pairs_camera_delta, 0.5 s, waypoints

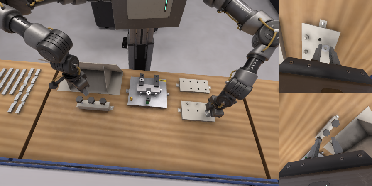R -282 -10 715, -4 48 87, -78 -56 28, 40. L 411 120 867, -3 48 87, -7 87 -48, 25. Base. Camera 857, 3 -48 -88

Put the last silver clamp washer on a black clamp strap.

R: position x=-1 y=+0 z=+0 | L: position x=-162 y=-121 z=+7 rotation rx=+0.2 ry=+0.0 rz=+0.1 grip=-25 | base forward=+0 left=+0 turn_left=+0.0
